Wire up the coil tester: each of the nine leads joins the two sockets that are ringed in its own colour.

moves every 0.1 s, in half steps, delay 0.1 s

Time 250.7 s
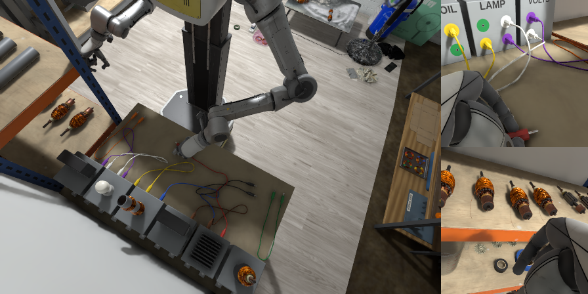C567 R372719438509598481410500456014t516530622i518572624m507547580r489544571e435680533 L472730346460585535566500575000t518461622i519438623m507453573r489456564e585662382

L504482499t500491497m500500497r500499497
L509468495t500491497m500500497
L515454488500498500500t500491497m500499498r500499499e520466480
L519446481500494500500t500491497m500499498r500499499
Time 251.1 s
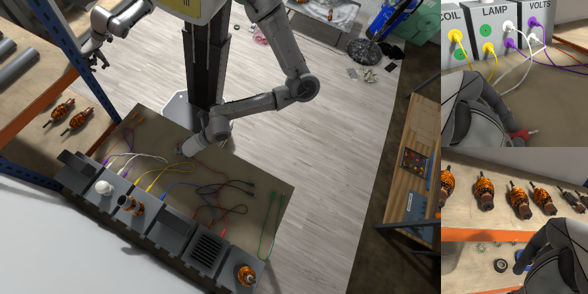C567 R372719438509598481410500456014t516530622i518572624m507547580r489544571e435680533 L473726345460585535566500575000t518461622i519438623m507453569r489455561e587660381

L528438465500482500500t500491497
L535432449501468502500t500491496
L546426433500454500500t501490496i502509496
L553424422500446500500t500488495i502511494
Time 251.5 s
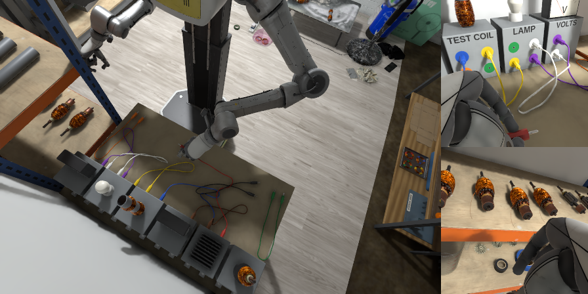C567 R372719438509598481410500456014t516530622i518572624m507547580r489544571e435680533 L479713336455585528553500585000t518461622i519438623m507452567r489454560e592655382

L558432413500442500500t501486494i503513493
L561444408500440500500t501483493i503515492
L566460404499440498500t501481492i503517491
L569472401499440498500t501480491i502519489
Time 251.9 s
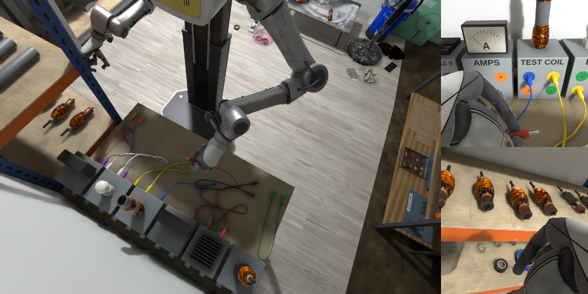C567 R372719438509598481410500456014t516530622i518572624m507547580r489544571e435680533 L491700317447584509515499599000t518460621i521438623m507452567r489454560e594658389

L573482400497440499500t501480491e468534505
L575486399497440499500t502479491
L577492400499440498500t502479491
L579502404499440498500t502479491
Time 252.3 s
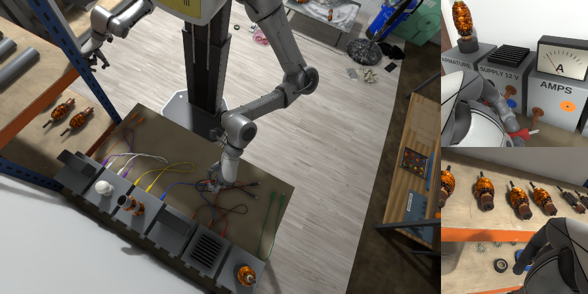C567 R372719438509598481410500456014t516530622i518572624m507547580r489544571e435680533 L506696296448585487475499597000t518460622i520439623m507452567r489454560e588664390

L583512411499440498500t502479490e448532480
L587520416499440498500t502479490e449528476
L590526419499440498500t502479490e445524471
L590532424499442496500t502479491e441520466
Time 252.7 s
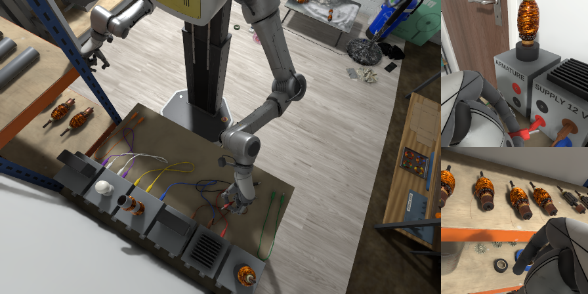C567 R372719438509598481410500456014t516530622i518572624m507547580r489544571e435680533 L524699276458585468438499578000t518460622i520438623m507452567r489454560e579670386

L578534428499446496500t502479491e441514459
L565534432499452498500t502479490
L536536439499466498500t502479490
L508536446501480497500t502479490i502519490
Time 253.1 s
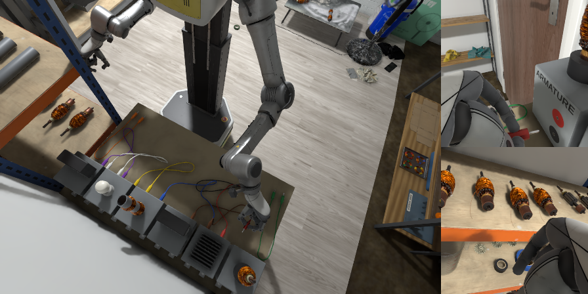C567 R372719438509598481410500456014t516530622i518572624m507547580r489544571e435680533 L539706260472585456415499552000t518460622i520438623m507452567r489454560e568673379

L492530458t502479490
L486520471499496498500t502479490
L489512487t502479490i502519489
Lt502481492i501517491
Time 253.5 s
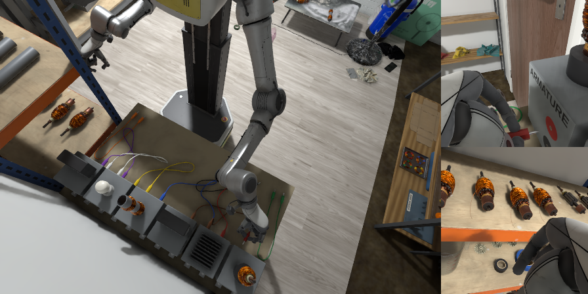C567 R372719438509598481410500456014t516530622i518572624m507547580r489544571e435680533 L538712252475586455412499547000t518460622i521438623m507452567r489454560e559672371

Lt502487494i501512494r500499499
Lt501491496i500508497
hold
Lr500500501
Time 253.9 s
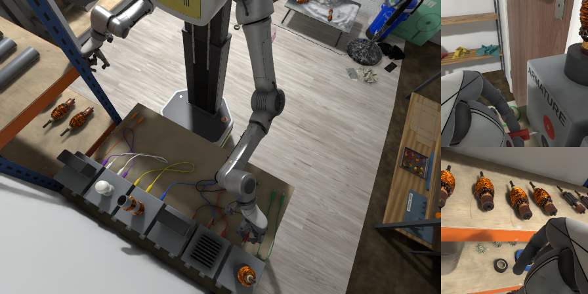C567 R372719438509598481410500456014t516530622i518572624m507547580r489544571e435680533 L538713252475586454412500547000t518460622i520438624m507452567r489453559e558672371

hold
hold
L497496499
L496494495501498497500
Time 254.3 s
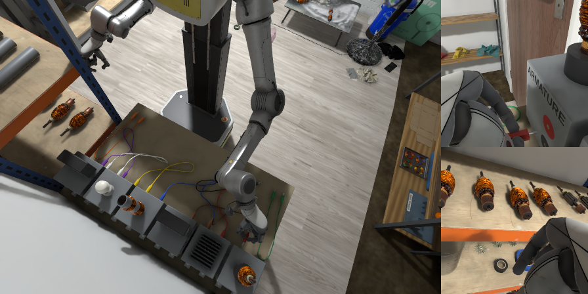C567 R372719438509598481410500456014t516530622i518572624m507547580r489544571e435680533 L538713252475586454412500547000t518460622i519438624m507452567r489453560e558672371

L493494492503496497500
L493494492
L494494494
L497496497
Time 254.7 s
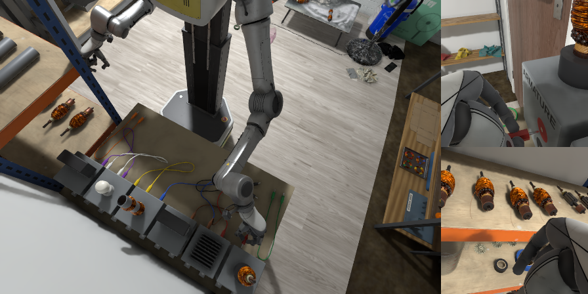C567 R372719438509598481410500456014t516530622i518572624m507547580r489544571e435680533 L537712250477587455411500545000t518460622i519438624m507452567r489453560e555672368

L497496497
L497496497
L496496495
L496498495
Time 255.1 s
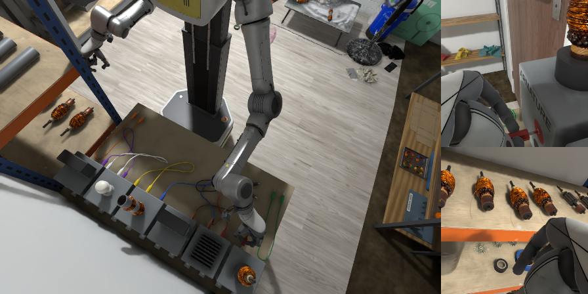C567 R372719438509598481410500456014t516530622i518572624m507547580r489544571e435680533 L537712249477587455411500545000t518460622i519438624m507452567r489453560e554671367

hold
Lt502490496i502510495
Lt502487495i502512493
Lt502485494i502514492
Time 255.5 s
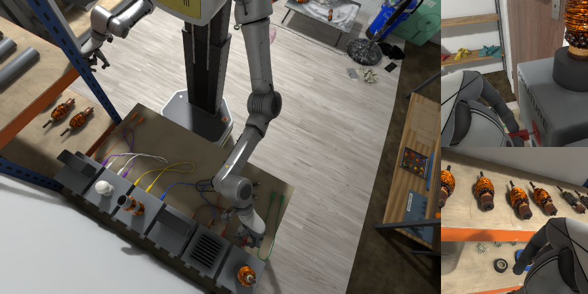C567 R372719438509598481410500456014t516530622i518572624m507547580r489544571e435680533 L536712248477587455411500545000t518460622i520438624m507452567r489453560e553671366

Lt502480491i503518489
L497496499t503473487i505524485m500500501
L497496497t504471485i506525483
L494498494t504471484i505526483
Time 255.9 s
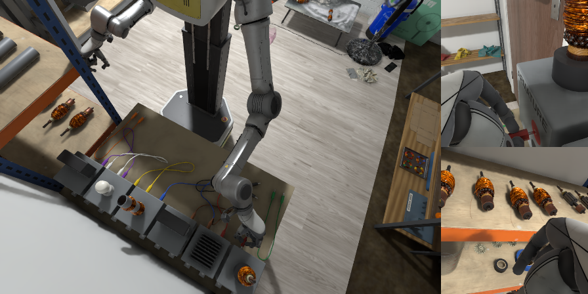C567 R372719438509598481410500456014t516530622i518572624m507547580r489544571e435680533 L536712248477587455411500545000t518460622i520439623m507452568r489453560e553671366

L492498490t504470484
L492496488t504470484m500500499
L492496488t504470484
L490496482t504470484
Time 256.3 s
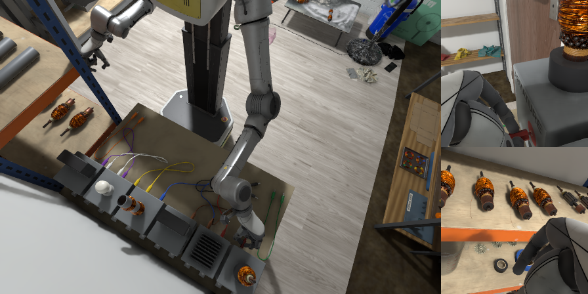C567 R372719438509598481410500456014t516530622i518572624m507547580r489544571e435680533 L536712247478587455411500545000t518460622i519439623m507452568r489453560e552670365

L487496481t504470484i505525484e486488479
L488498483t504470485i506526483e490488484
Lt504470485e494492489
Lt504470485i506525483
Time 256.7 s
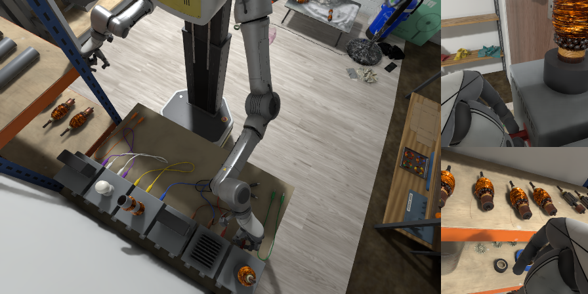C567 R372719438509598481410500456014t516530622i518572624m507547580r489544571e435680533 L535712246478587455411500545000t518461622i519440623m507452567r489453560e551669363

Lt504470485
L492498490t502477490i504520488
L496496495t501492498i502507497
L498496501t500501500i500500501
L498496501i500499500
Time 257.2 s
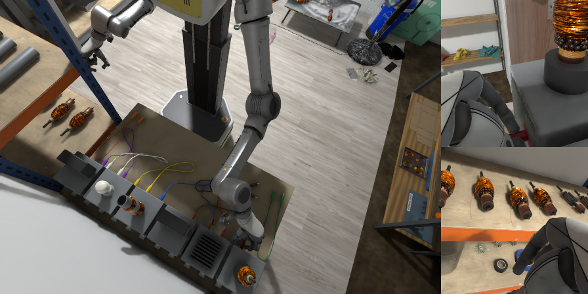C567 R372719438509598481410500456014t516530622i518572624m507547580r489544571e435680533 L535712246477587455411500545000t518461622i520440623m507452567r489453560e551669363

L499498503t500501500i499499500
Lt500501500
Lt499503500i499498500
Lt499508500i499493500m500501504r500501503
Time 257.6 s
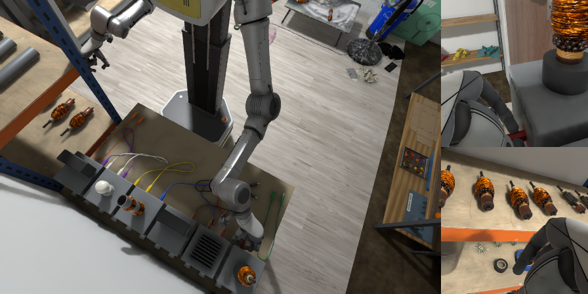C567 R372719438509598481410500456014t516530622i518572624m507547580r489544571e436680533 L535712245477587455411500545002t517463622i519437623m507452567r489453560e552669364

L501494504i499490500m500501506r500503507
L503482509t499504500i499492500m500501506r500503507
L508468516i500497500m500500507r500502507
L514452529m500500506
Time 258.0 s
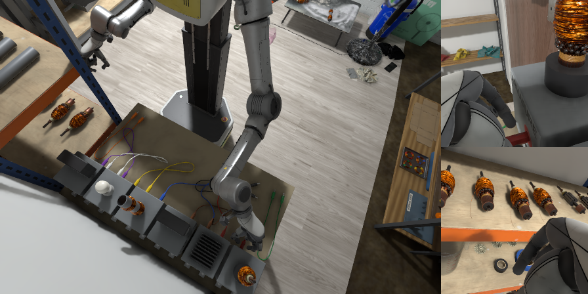C567 R372719438509598481410500456014t516530622i518572624m507547580r489544571e436680533 L535710246477587455411500545013t516470622i518428623m507453573r489456567e552669364

L518442538499502498500m500500506r500500503
L509446550500508500500
L495458557500518500500r500500501e554502538
L474470564500534500500
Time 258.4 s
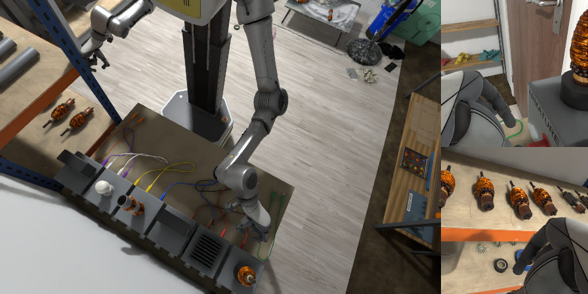C567 R372719438509598481410500456014t516530622i518572624m507547580r489544571e436680533 L538700254476586456413501548013t516469622i518428623m507453580r489456571e560670369

L455482571500546500500
L440492576500554500500
L432496577501558502500e561488546
L429498576501560502500e562480537
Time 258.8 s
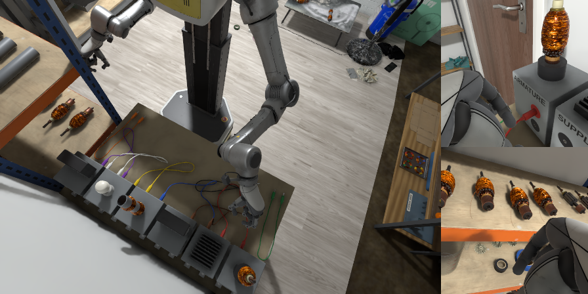C567 R372719438509598481410500456014t516530622i518572624m507547580r489544571e435680533 L528697269464587465432501573013t516469622i518428623m507453580r489456571e572671380

L429498574501562502500e559472528
L428500572501562502500e553468517
L425500569501562502500e549462506
L422498568501562502500
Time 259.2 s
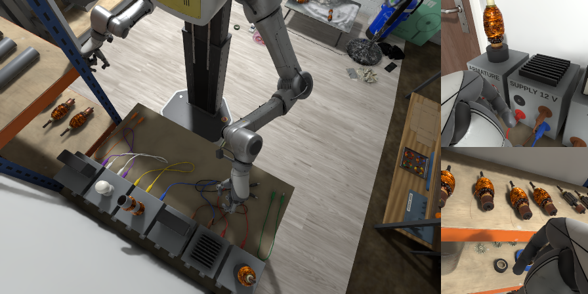C567 R372719438509598481410500456014t516530622i518572624m507547580r489544571e435680533 L513697284453587483468501595013t516469622i518428623m507453580r489456571e583666386

L421498564501560502500
L420498562501560502500
L418498561503562501500
L417498559503562501500
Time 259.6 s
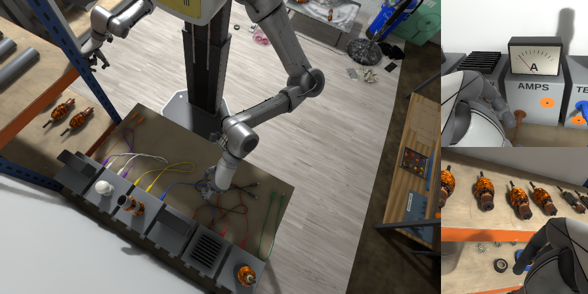C567 R372719438509598481410500456014t516530622i518572624m507547580r489544571e435680533 L497697298450587504509501600013t516469622i518428623m507453580r489456571e589658383

L417496559501560504500
L417496559501560504500
L415496560501560502500
L415496560502560499500
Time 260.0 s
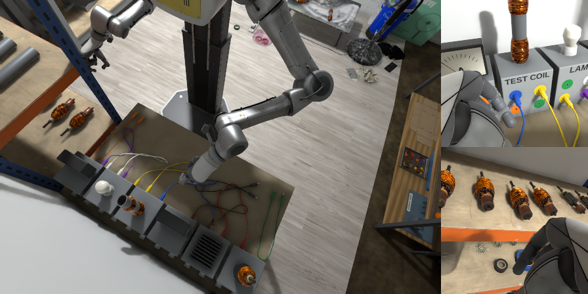C567 R372719438509598481410500456014t516530622i518572624m507547580r489544571e435680533 L481697310456586525549501587013t516469622i518428623m507453580r489456571e590648371

L415498560503560501500
L414498558503562501500
L414498558501560502500
L413496560500560500500
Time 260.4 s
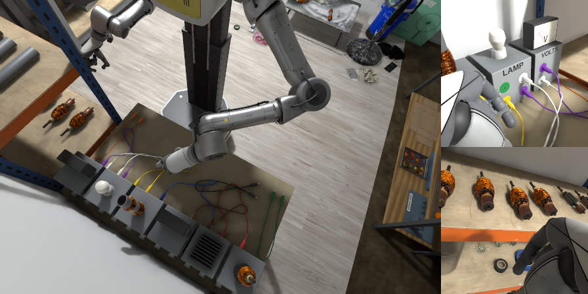C567 R372719438509598481410500456014t516530622i518572624m507547580r489544571e435680533 L464698323470586542581500559013t516469622i518428623m507453580r489456571e580641356

L412500563500560500500
L412506563502560499500
L413514565503560501500
L415520566501560502500
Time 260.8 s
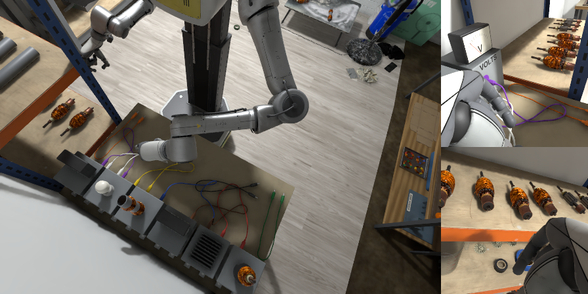C567 R372719438509598481410500456014t516530622i518572624m507547580r489544571e436680533 L448699336490585551598499521013t516469622i518428623m507453580r489456571e562642345

L416526568500560500500
L416532568499558498500
L416534568500558500500
L420534569500556500500
